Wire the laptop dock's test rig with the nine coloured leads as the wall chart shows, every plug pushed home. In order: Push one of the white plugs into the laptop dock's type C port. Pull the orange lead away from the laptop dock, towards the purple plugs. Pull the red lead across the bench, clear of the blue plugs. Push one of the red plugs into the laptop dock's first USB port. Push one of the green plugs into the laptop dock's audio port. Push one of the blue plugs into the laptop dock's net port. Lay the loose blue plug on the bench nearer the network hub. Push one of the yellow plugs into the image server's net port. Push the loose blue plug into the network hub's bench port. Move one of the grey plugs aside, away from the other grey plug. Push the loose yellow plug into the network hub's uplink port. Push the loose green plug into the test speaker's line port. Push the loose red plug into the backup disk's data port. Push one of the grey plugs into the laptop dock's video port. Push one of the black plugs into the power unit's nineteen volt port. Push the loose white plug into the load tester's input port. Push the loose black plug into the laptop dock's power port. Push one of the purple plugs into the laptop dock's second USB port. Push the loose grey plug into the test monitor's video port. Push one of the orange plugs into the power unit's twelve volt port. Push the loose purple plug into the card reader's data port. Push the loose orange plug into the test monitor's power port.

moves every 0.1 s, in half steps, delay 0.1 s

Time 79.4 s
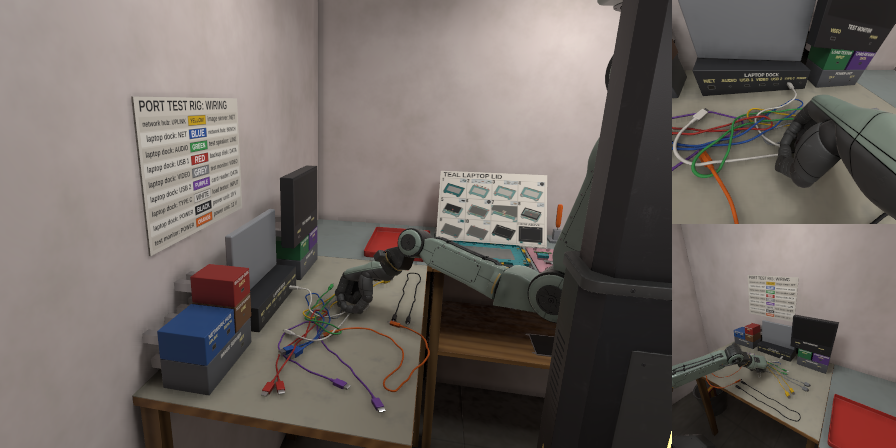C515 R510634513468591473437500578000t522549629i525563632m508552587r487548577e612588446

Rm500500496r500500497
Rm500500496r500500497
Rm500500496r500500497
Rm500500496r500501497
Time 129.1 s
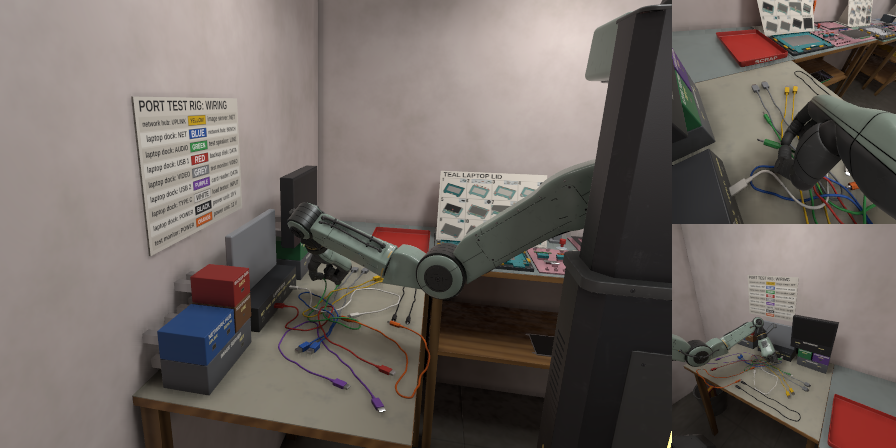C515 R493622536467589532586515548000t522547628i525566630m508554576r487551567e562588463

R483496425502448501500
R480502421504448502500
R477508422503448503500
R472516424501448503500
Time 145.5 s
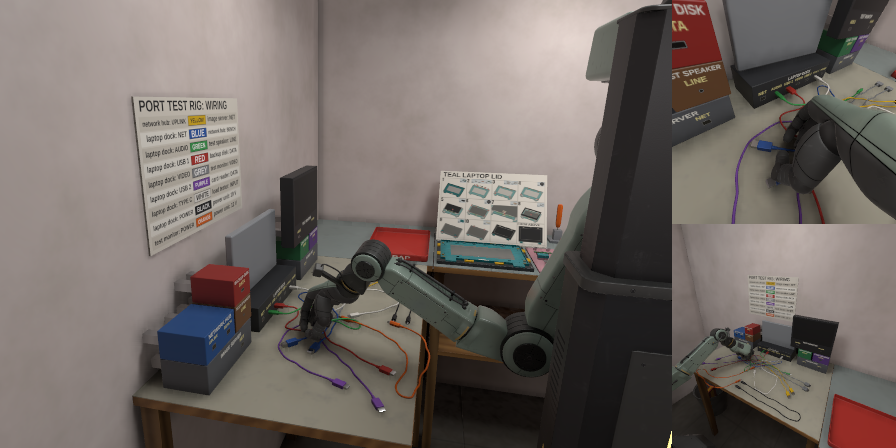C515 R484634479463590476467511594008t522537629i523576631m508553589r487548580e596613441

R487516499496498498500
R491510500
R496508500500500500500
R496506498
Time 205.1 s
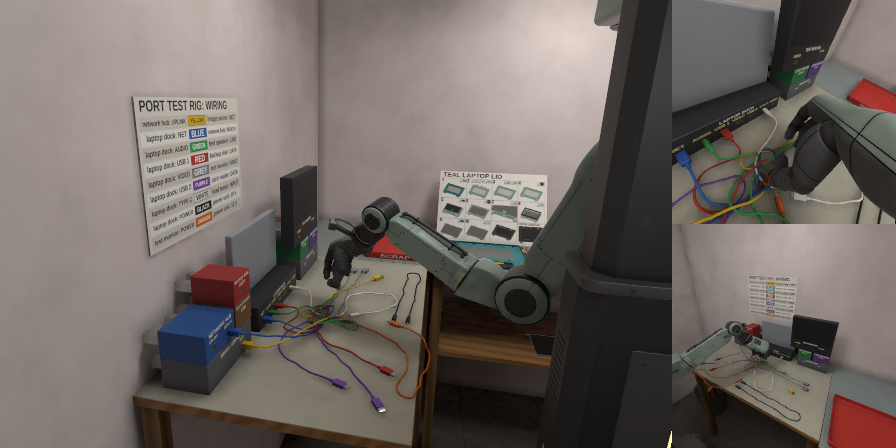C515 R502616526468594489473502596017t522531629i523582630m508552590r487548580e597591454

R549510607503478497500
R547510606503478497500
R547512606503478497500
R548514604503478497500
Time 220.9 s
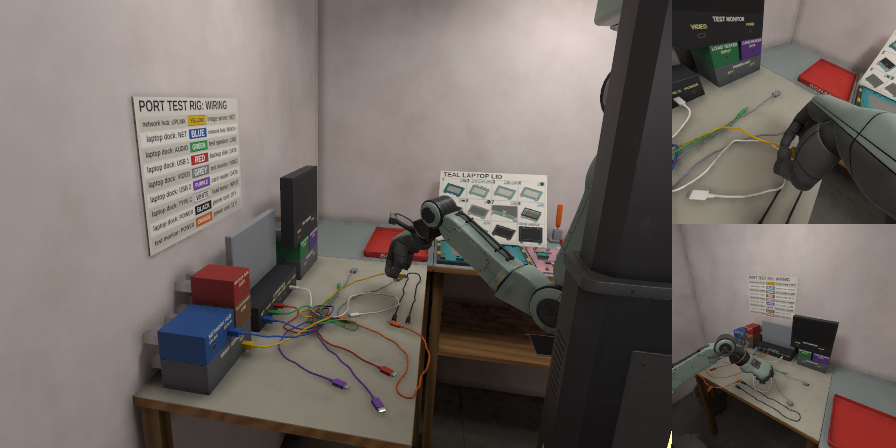C515 R540617530464593496506506600000t523545629i525562630m508554575r487551567e617597443

R497492398498542504500
R489504406498540504500
R482512411498540504500
R477516413498540504500
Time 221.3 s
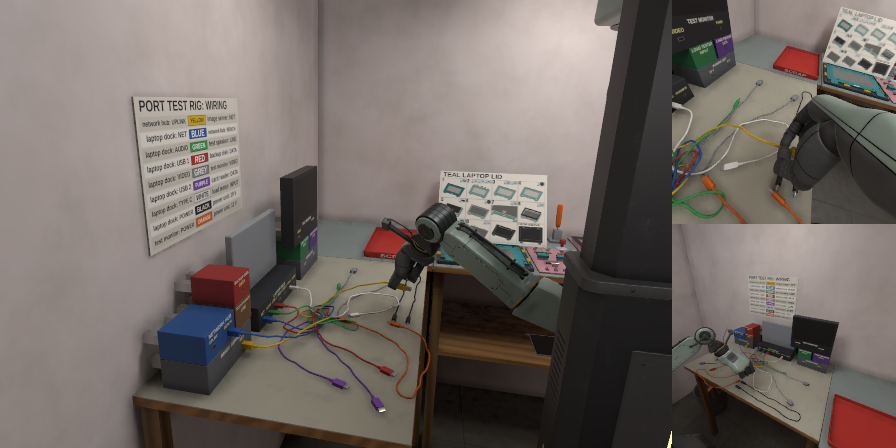C515 R538616509461592509537506593000t523545629i525562630m508554575r487551567e622598435

R475518417501538503500
R469526416501536503500
R463538416499532502500
R459548425497526501500
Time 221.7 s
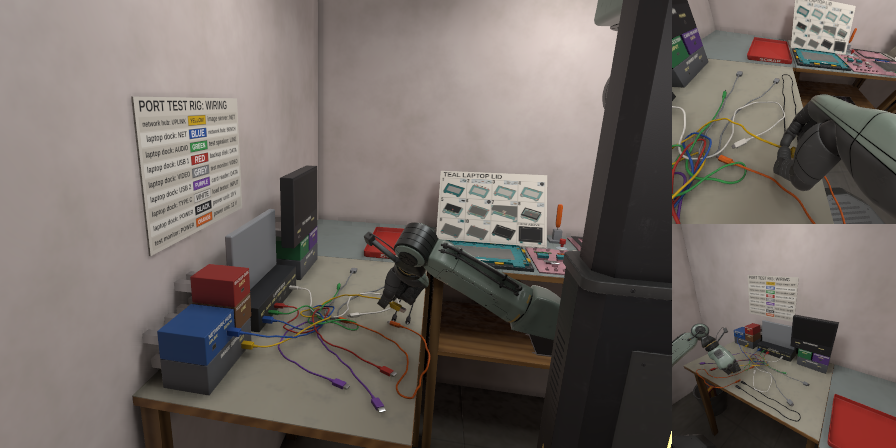C515 R532622491462590522561506579000t523545629i525562630m508554575r487551567e617597434

R460556437498520499500
R466554452498512499500
R478546466496506500500
R488532477496504500500
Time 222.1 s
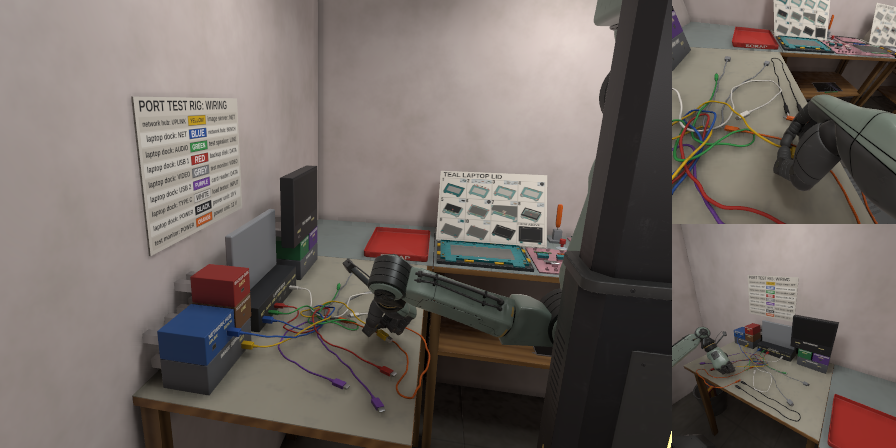C515 R525633481465590526570507571000t523545629i525562630m508554575r487551567e611597433

R493522486
R496512494
Rt501508496i502492496
hold
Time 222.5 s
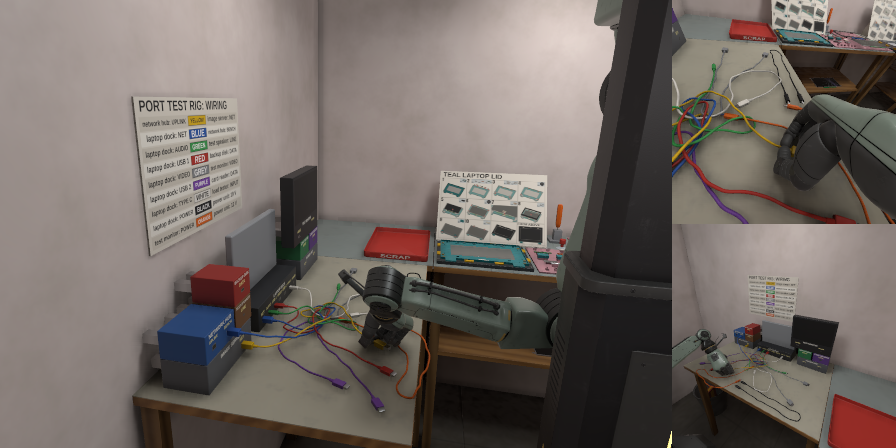C515 R524636479465590525570507571000t523545629i527562631m508554575r487551567e610596433

hold
Rt500509496i500492495
hold
hold
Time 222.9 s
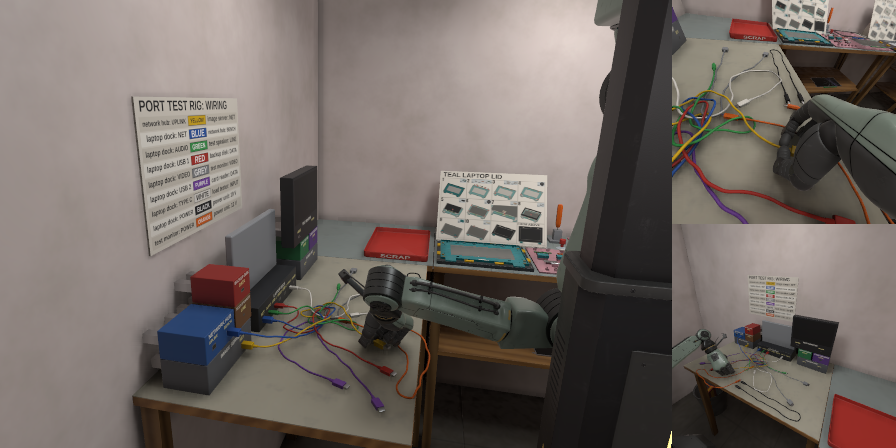C515 R524636479465590525570507571000t523545629i527562631m508554575r487551567e610596433

hold
hold
hold
hold
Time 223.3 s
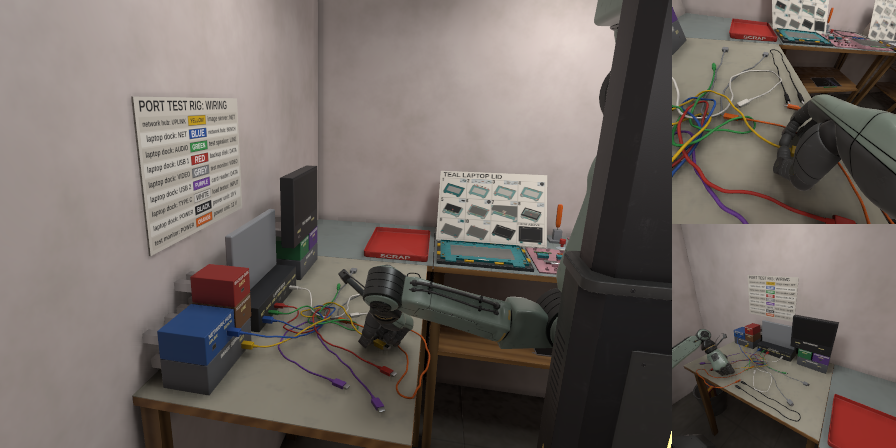C515 R524636479465590525570507571000t523545629i527562631m508554575r487551567e610596433

hold
Rt500505497i500497497m500499504r500499503
Rt500498499i499505499m500498509r500499506
Rt499494500i498511500m500499508r500497511
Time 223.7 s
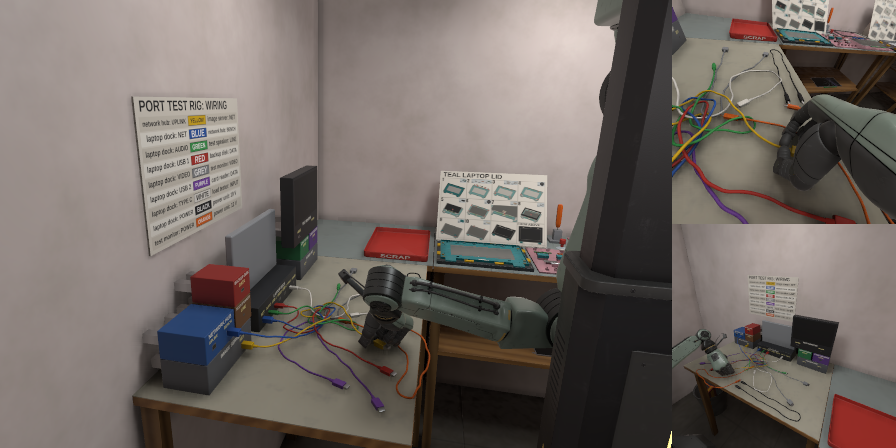C515 R524636479465590525570507571000t523545628i526564630m508552580r487550571e610596433

Rt499493500i498512500m499500508
Ri498508501m499501506
Rt500498500i499502500r500500502
hold
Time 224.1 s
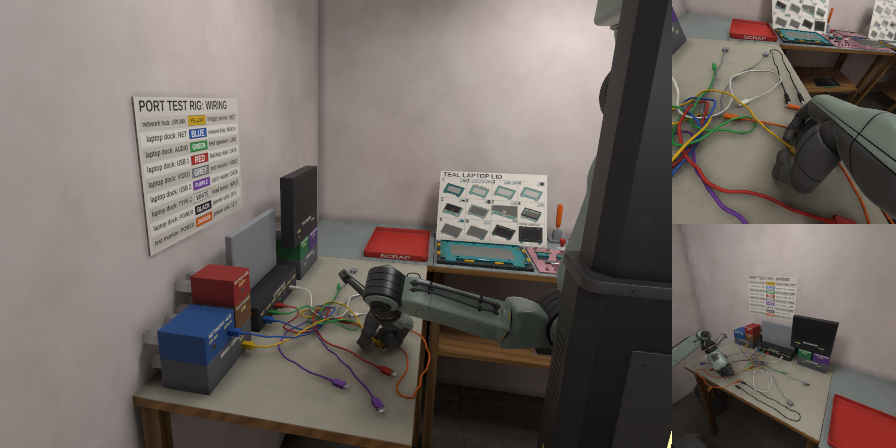C515 R524636479465590525570507571006t522538628i524575631m508553589r487548580e610596433

hold
hold
R501498498
R503488499500494500500
R502476501500482500500
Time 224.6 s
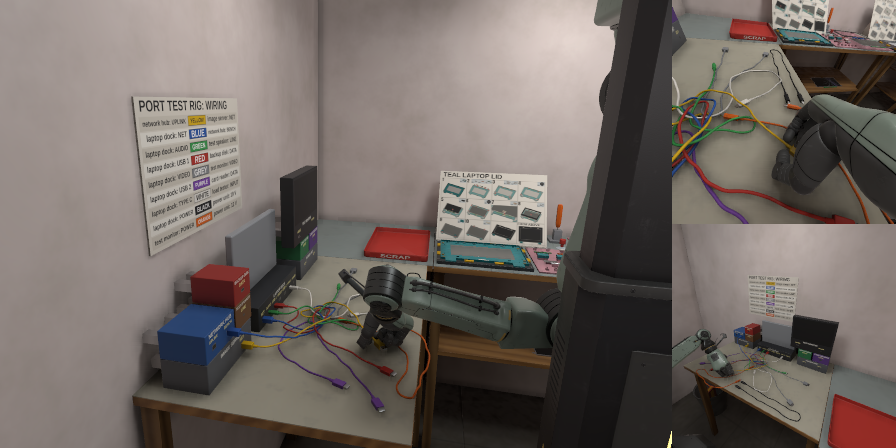C515 R524635479465590524569507572006t522538628i524574631m508553589r487548580e611597433

R501472503499464502500
R500474504499450502500
R502478505499444502500
R502482505497440501500
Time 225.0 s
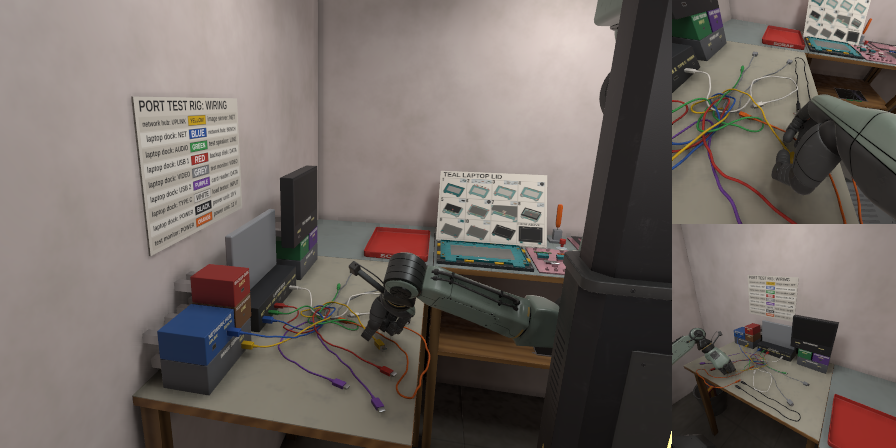C515 R524630479459590510540509591006t522538628i524574631m508553589r487548580e622598432

R502486505497438501500
R501488507498440504500
R501490507498442504500
R499492506499444502500
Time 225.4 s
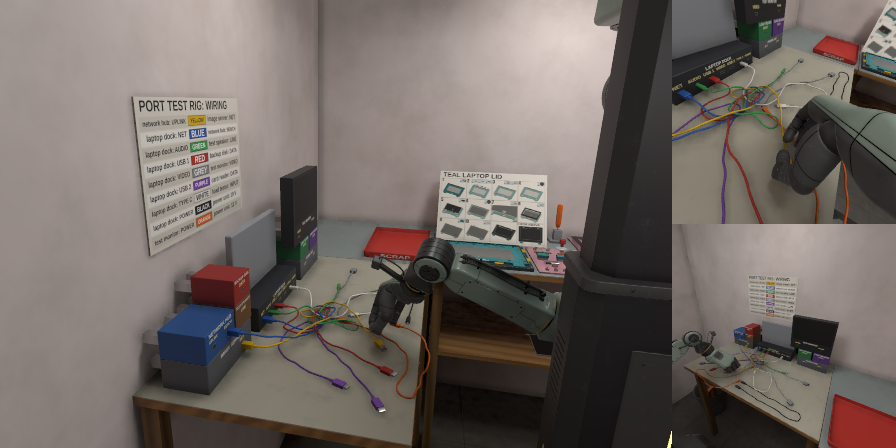C515 R524627479459590488495511599006t522538628i524574631m508553589r487548580e632598430

R499494506499446502500
R499496506499446502500
R499496506500448500500
R499496508502448501500
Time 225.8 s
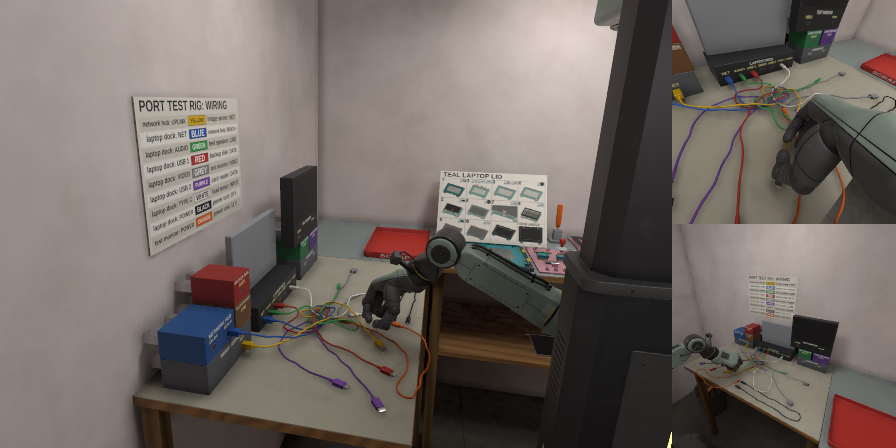C515 R524626480468590470451511587006t522538628i524574631m508553589r487548580e632598429

R499498508499446502500
R499498508499442502500
R499498508500440500500
R496498509500440500500
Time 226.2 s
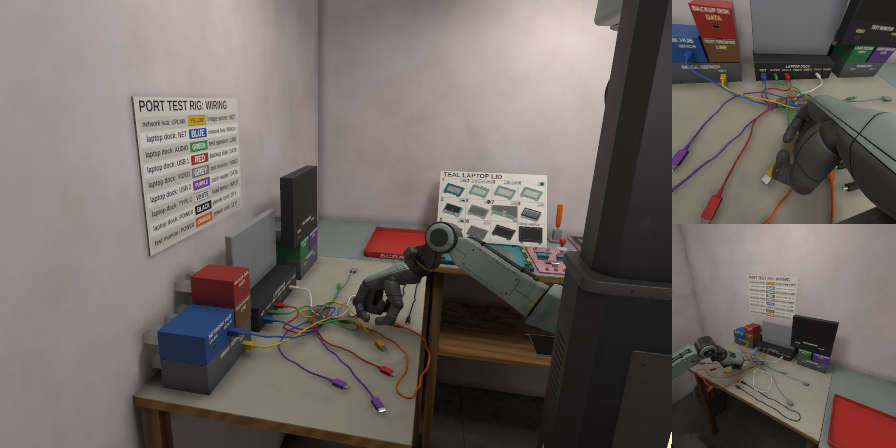C515 R525625481481590460422511561006t522538628i524574631m508553589r487548580e624598434

R496498509502440501500
R497500507502438501500
R497500507500438500500
R495502507499440502500
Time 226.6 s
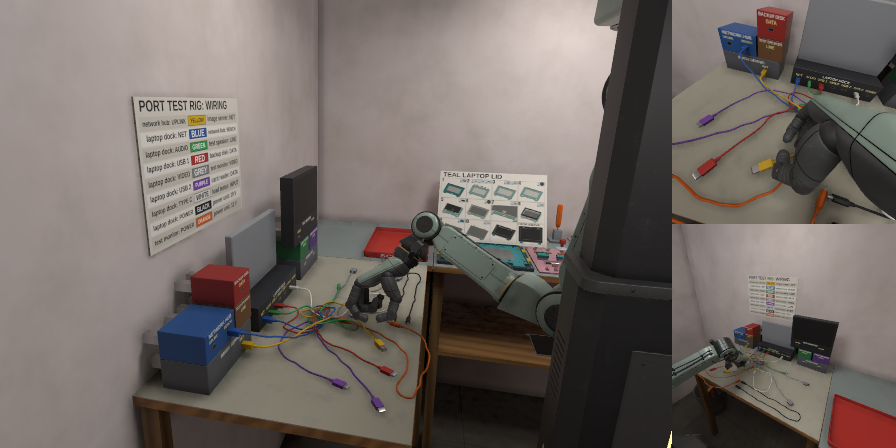C515 R525625482500590457402509519006t522538628i524574631m508553589r487548580e613596446

R494504508499440502500
R495506507500440500500
R494508504499444502500
R495512502499454502500
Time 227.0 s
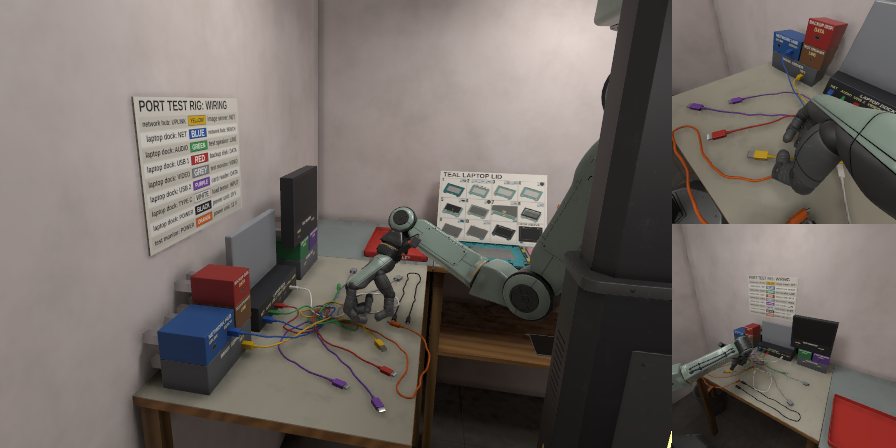C515 R524627484518590461404508474006t522538628i524574631m508553589r487548580e601591458

R497512501500466500500
R501512498502480501500
R501508498
R501504498500498500500
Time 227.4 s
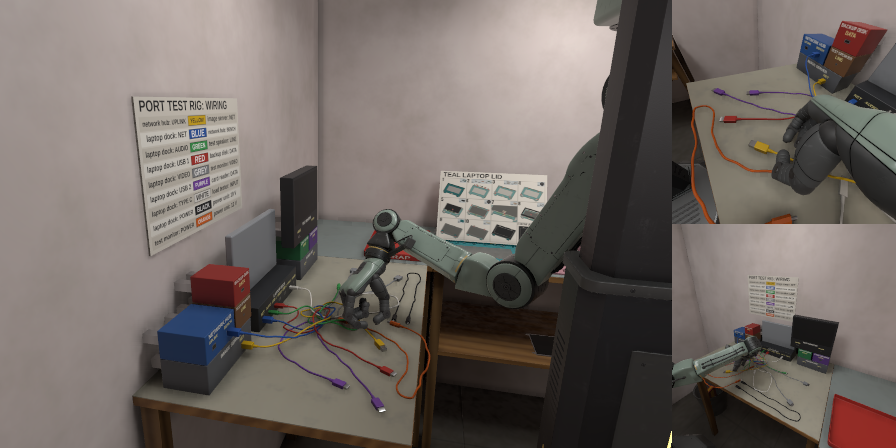C515 R524629484524590465410507458006t522538628i524574631m508553589r487548580e597589462

hold
hold
R502506496500502500500
R506514492500504500500
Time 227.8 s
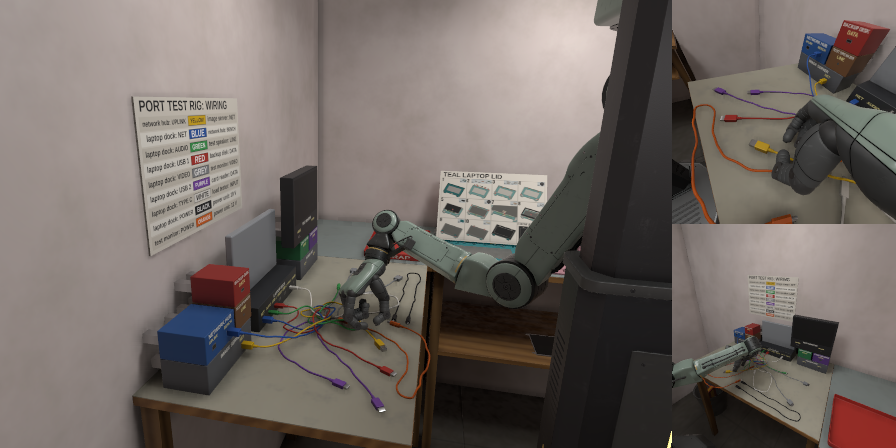C515 R524630484524590464410507458006t522538628i524574631m508553589r487548580e597589461

R507520488500504500500
R507524488500504500500
R507524490
R506520492500502500500
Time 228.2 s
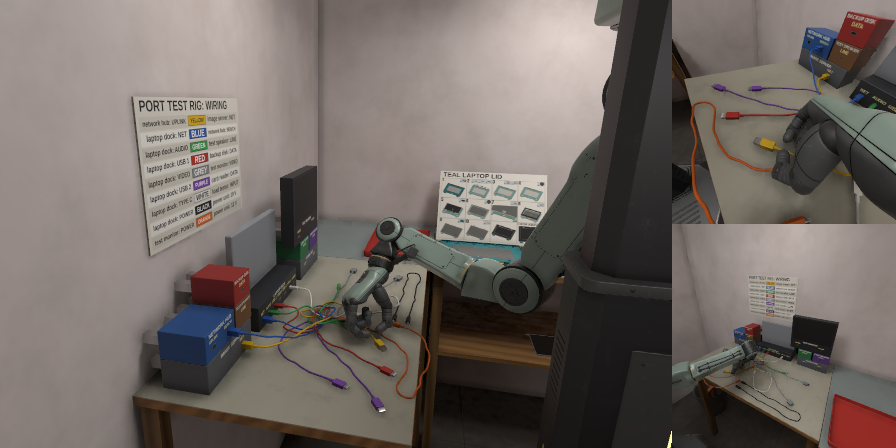C515 R526635481523590464409507460006t522538628i524574631m508553589r487548580e600590458

R504512495
R503506497
hold
R501500498
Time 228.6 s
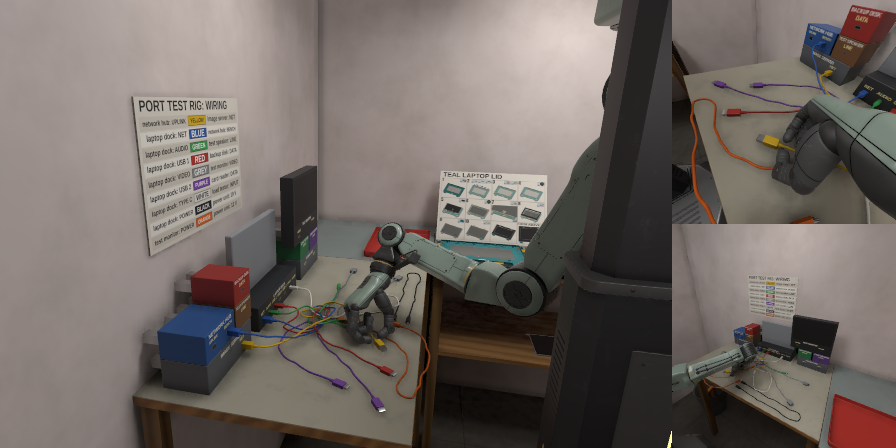C515 R526637480523590464408507461006t522538628i524574630m508553589r487548580e601591458

hold
hold
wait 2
Rt500502500i500499500
Rt500506500i500495500
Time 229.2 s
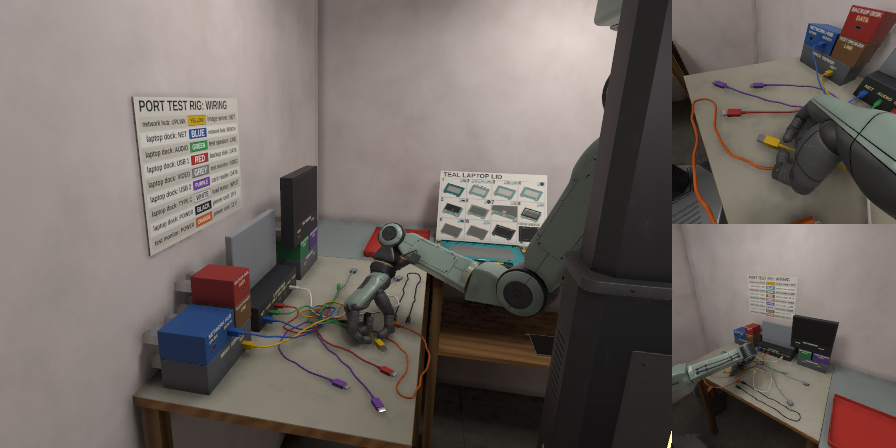C515 R526637480523590464408507461005t522540628i524574630m508553589r487548580e601591457

hold
Ri500495500
Ri501495500
Rt500502500i501495500
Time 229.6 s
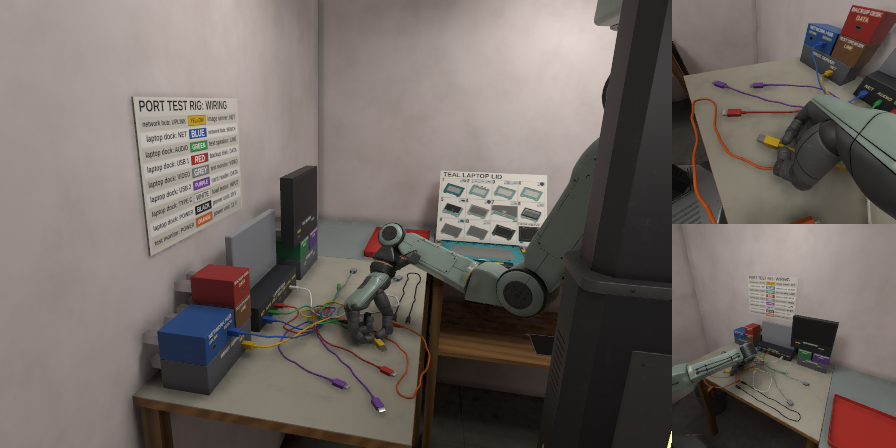C515 R526637480523590464408507461000t522544628i524568631m508553589r487548580e601591457

Rt500503500i501495500
Rt500503500i500499500
Rt500501499i500497498
Rt501505497i501493496m500500497r500501497
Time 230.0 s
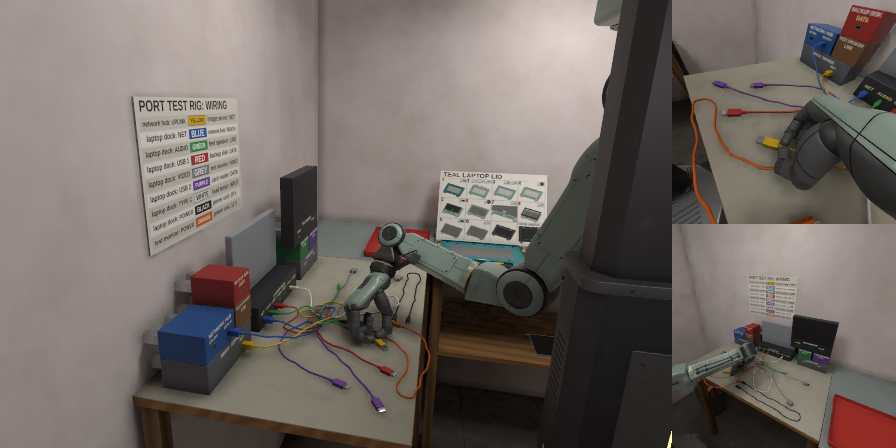C515 R526637480523590464408507461000t522545629i525565631m508553589r487548580e601591457

Rt502509496i502490495m500500496r500500496
Rt501506497i501494497m500500496
Rt500504498i500496498m500500496r500500497
Rt501505497i501495497m500500496r500500497
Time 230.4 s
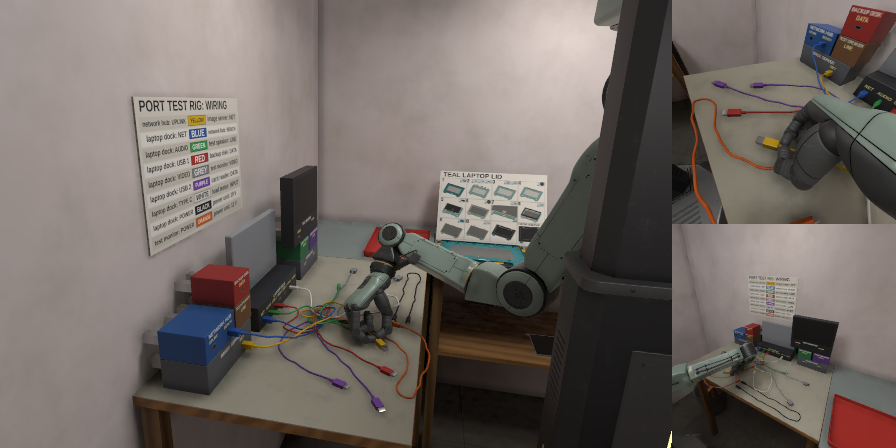C515 R526637480523590464408507461000t522546628i525564631m508553584r487548575e601591457

Rt501504498i501496498r500501497
hold
hold
R500496500m500500501r500500501
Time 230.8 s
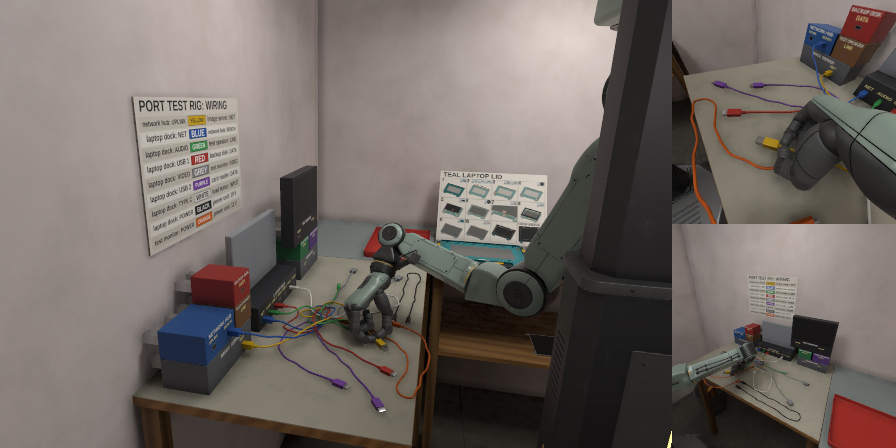C515 R526637480523590463408507461000t522545628i525564631m508553581r487549573e601591457

R500488500
R500480500
R500476500
R500474500
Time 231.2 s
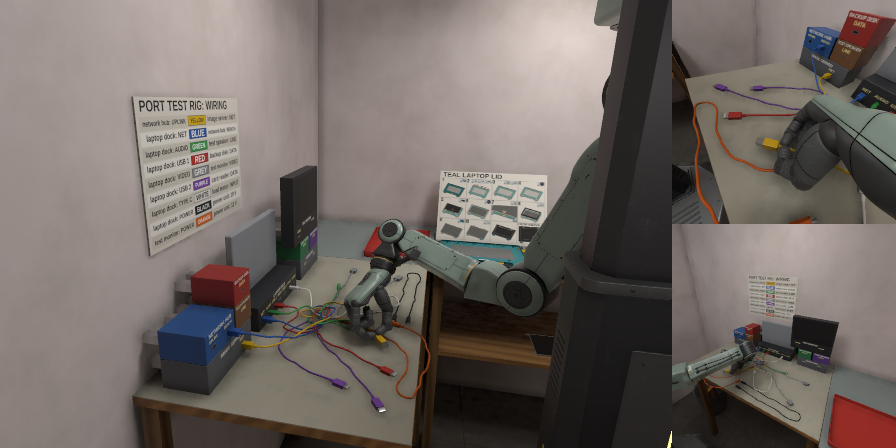C515 R526633480523590464408507461000t522545628i525564631m508553582r487549574e601591458

R500472500
R500478500
R500484500
hold
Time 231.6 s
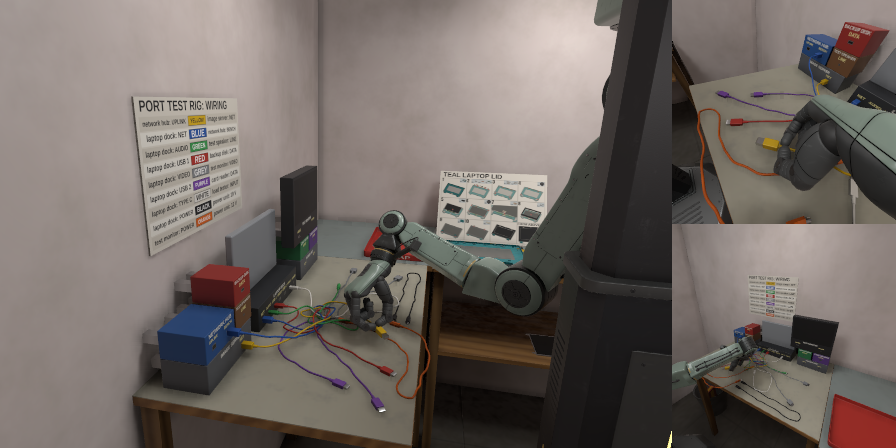C515 R526628480523590464408507461000t522545628i525564631m508553582r487549574e600591458

R500498500
hold
hold
R495498491500504500500
R487494481500510500500
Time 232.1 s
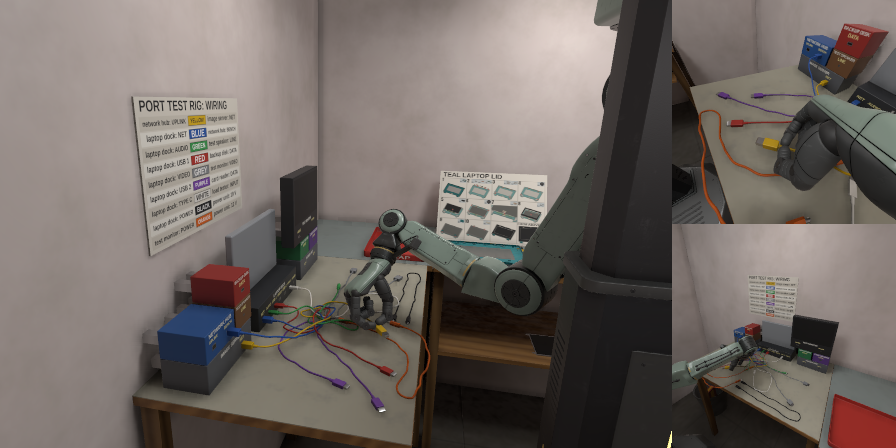C515 R526628480523590463408507461000t522545628i525564631m508553582r487549574e600591458

R475488467500520500500
R464484453500528500500
R459484445499532502500
R458484442499534502500
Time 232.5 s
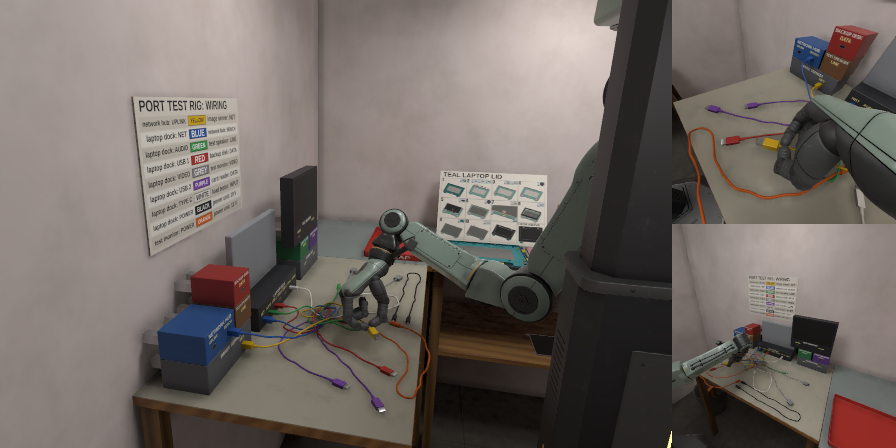C515 R519625472516590460403508477000t522545628i525564631m508553582r487549574e603593451

R458482442500536500500
R456482441500534500500
R456484441501534503500
R456486441501534503500
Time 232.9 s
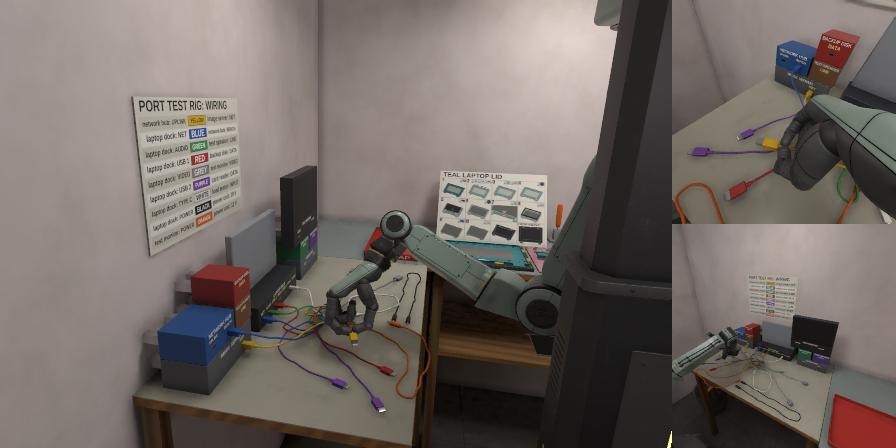C515 R508621457504591458401508507000t522545628i525564631m508553582r487549574e607595443

R456488441499534502500
R454492440499532502500
R454494440499532502500
R454494440499532502500
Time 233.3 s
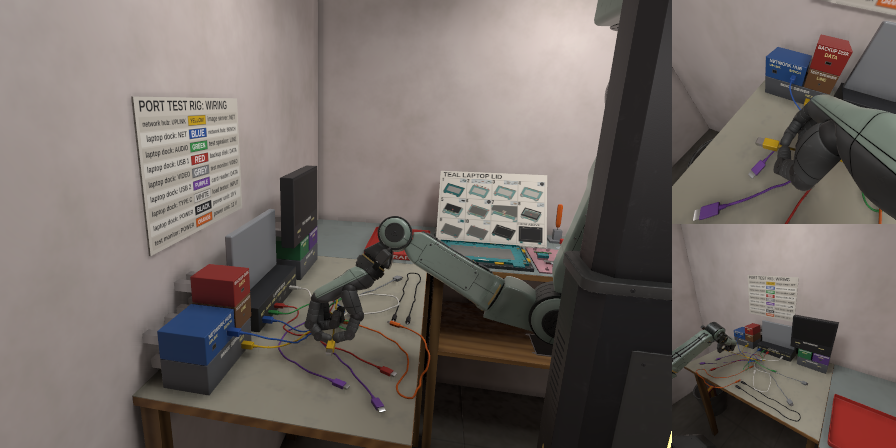C515 R497619444493590458405507531000t522545628i525564631m508553582r487549574e608596438

R454496440502532501500
R454496440502532501500
R458496442499530502500
R462494448499528502500
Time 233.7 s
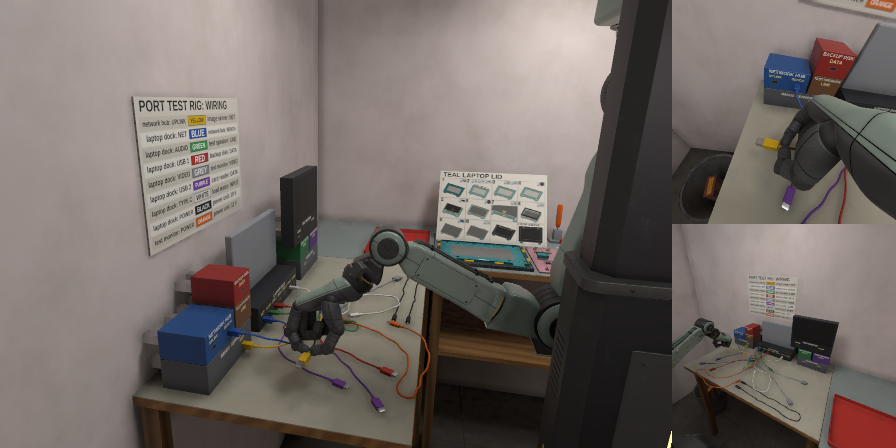C515 R488618433484590461414507551000t522545628i525564631m508553582r487549574e605595434

R468496458500522500500
R475498467500516500500
R483498479500512500500
R490500487500508500500
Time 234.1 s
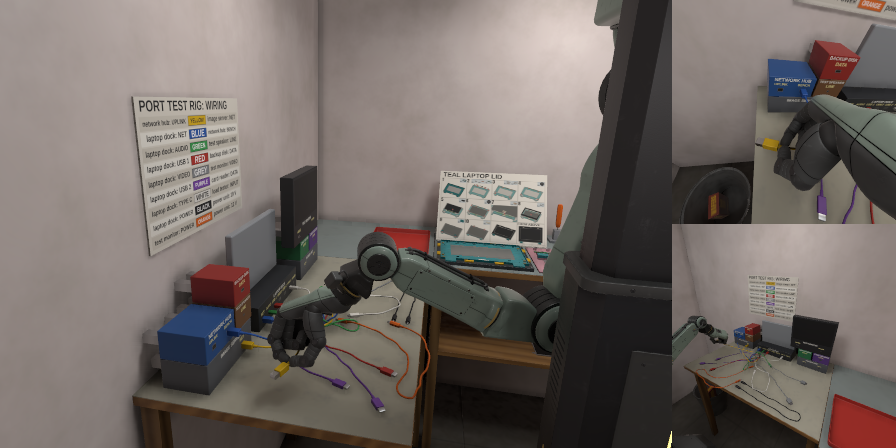C515 R481617425478590463423507563000t522545628i525565631m508553582r487549574e600594431

R496498494
hold
hold
hold
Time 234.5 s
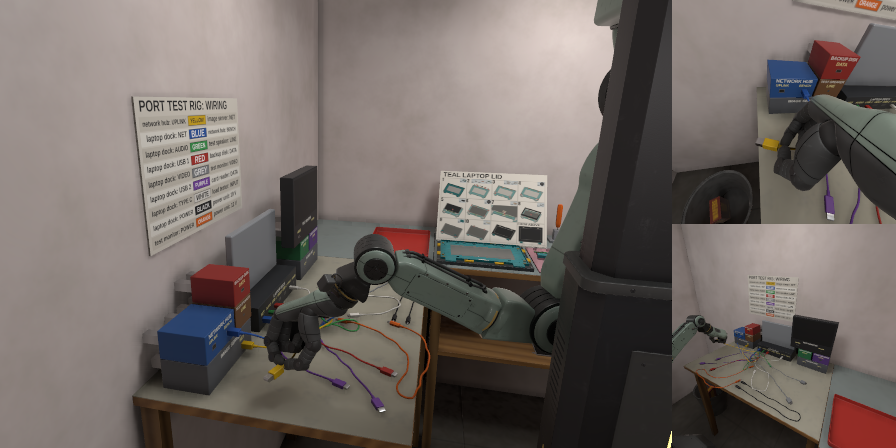C515 R480617424477590464425507565000t522545628i525565631m508553582r487549574e600594431

R497494503500504500500
R491488505502510501500
R486486507501524503500
R481490509499540502500
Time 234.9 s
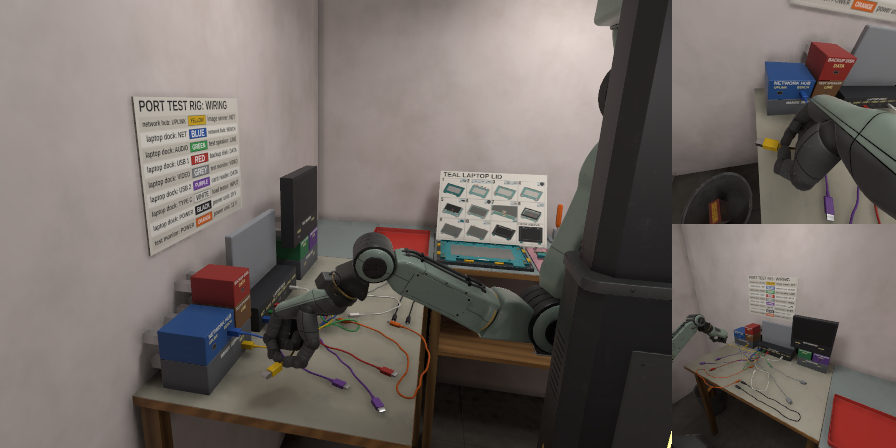C515 R478615425473590466431506572000t522545628i525565631m508553582r487549574e598594430

R477492512501550503500
R475496511502554501500
R476500509502554501500t501506498i501494497m500500499r500501499
R476500509501554503500
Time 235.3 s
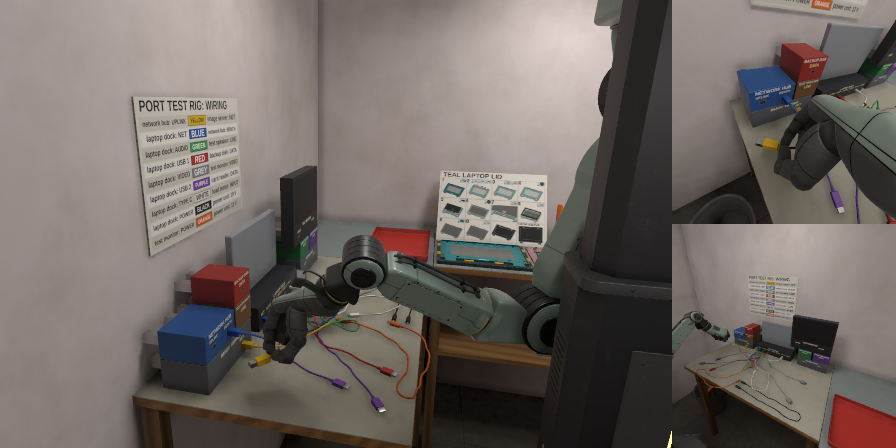C515 R472614428461590480464506593000t522546628i525564631m508553582r487549573e590591425

R476502509501554503500t501507497i501493496m500500498r500501498
R474502510501556503500t501507496m500500498r500500497
R474504510501556503500t501505497i501494497
R474504510501552503500t501504498i501496498r499500500
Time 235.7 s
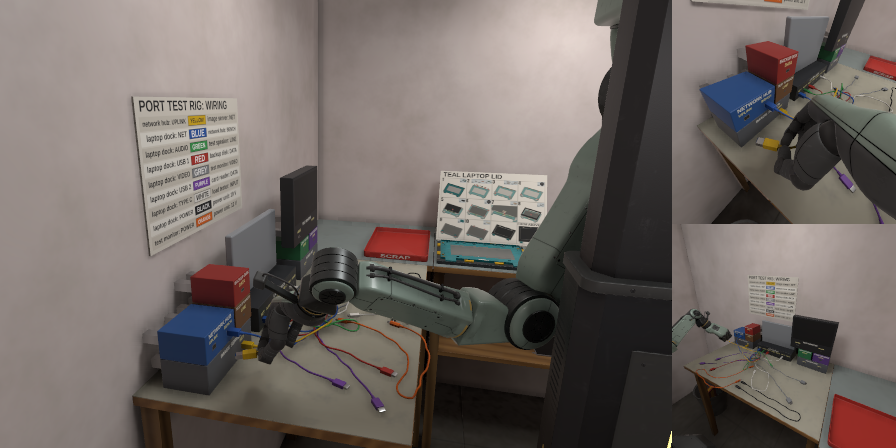C515 R467615431454589495500505600000t522546629i525565631m508553580r487550571e577584420

R472506509502544501500m500500502r500500502
R472506509502534501500i501495497
R477504507500520500500
R482502505500508500500t501506498i501494497
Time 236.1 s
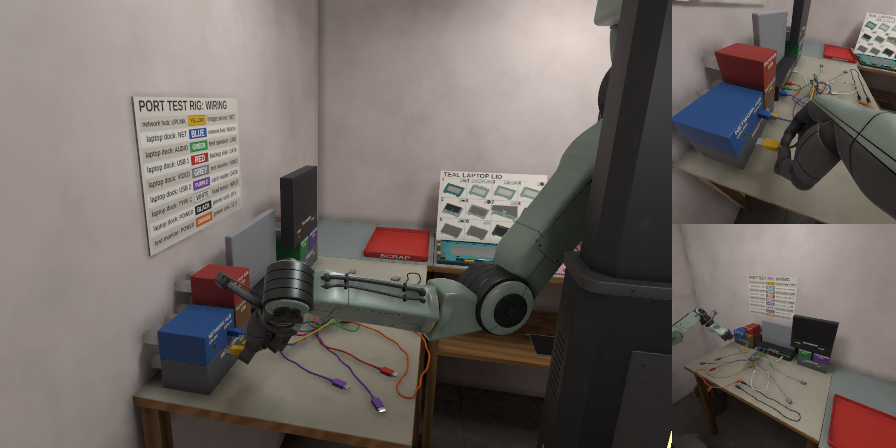C515 R461616434454588511531505595000t522546629i525565631m508553582r487550572e565575417

R490500502t501506497i501493496m500500499r500500499
hold
Rt501507496i501492496m500500498r500500498
hold
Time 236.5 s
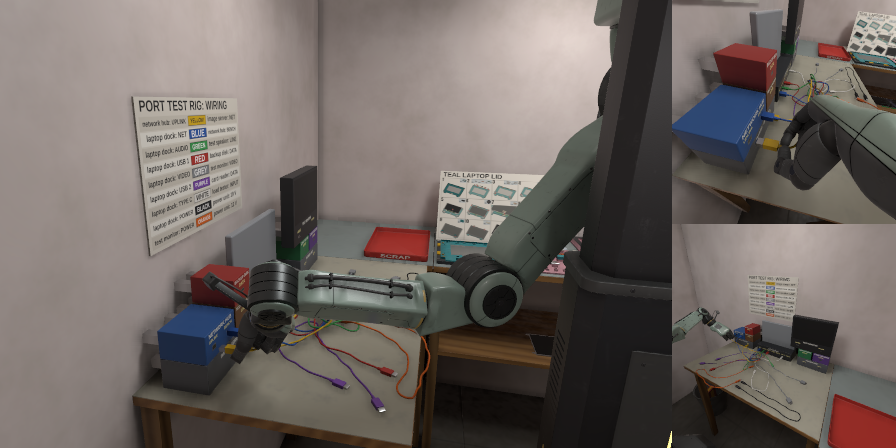C515 R459616434454588511531505595000t522546629i525564631m508553581r487550571e563574417

Rt501509496i501491495m500501498r500501498
R496500500
R491498500501500503500t501506497i501494497
R488498501t501504498i501496498m500499501r500499502
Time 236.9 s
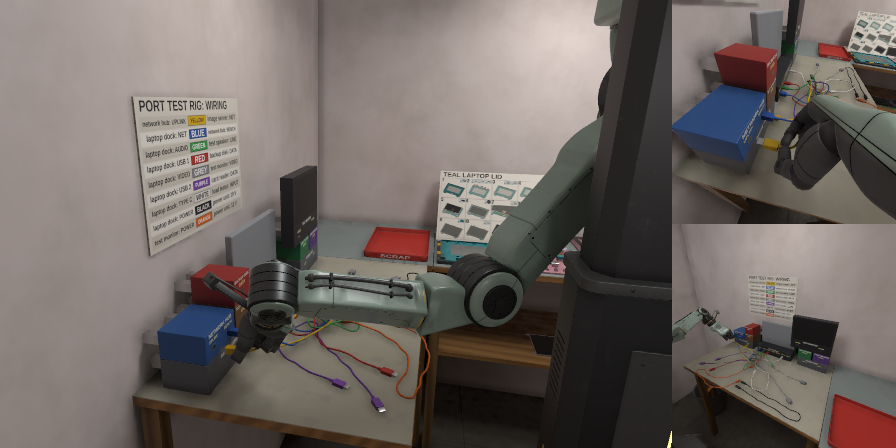C515 R459616434454588511531505595000t522546629i525564631m508554579r487551569e563574416

R488500501m500499503r500499503
R486498502
R486498502m500500503r500499502
R492500503
